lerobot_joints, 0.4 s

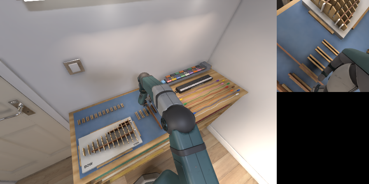R joints -67 57 58 70 -101, 338 551 904, 56 -18 -81, -80 13 -59, 4, tips 15 33 124, 16 61 125, 7 44 74. Torso joints 613. Base. Head 52 49. Camera -11 235 1562, 41 52 -75, 78 -62 0
{"j1.pos": -66.6, "j2.pos": 56.6, "j3.pos": 58.1, "j4.pos": 69.6, "j5.pos": -101.1, "grip.pos": 4, "thumb_x.pos": 15.2, "thumb_y.pos": 33.1, "thumb_z.pos": 124.2, "index_x.pos": 15.6, "index_y.pos": 60.5, "index_z.pos": 125.5, "middle_x.pos": 6.6, "middle_y.pos": 44.0, "middle_z.pos": 74.1, "t1.pos": 612.9, "forward.pos": 0.0, "left.pos": 0.0, "turn_left.pos": 0.0, "pan.pos": 51.5, "tilt.pos": 48.6}

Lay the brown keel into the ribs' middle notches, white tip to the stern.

{"j1.pos": -66.7, "j2.pos": 58.2, "j3.pos": 57.9, "j4.pos": 68.1, "j5.pos": -101.0, "grip.pos": 4, "thumb_x.pos": 15.3, "thumb_y.pos": 32.9, "thumb_z.pos": 124.2, "index_x.pos": 15.5, "index_y.pos": 60.6, "index_z.pos": 125.5, "middle_x.pos": 6.6, "middle_y.pos": 44.0, "middle_z.pos": 73.6, "t1.pos": 612.9, "forward.pos": 0.0, "left.pos": 0.0, "turn_left.pos": 0.0, "pan.pos": 51.5, "tilt.pos": 48.6}
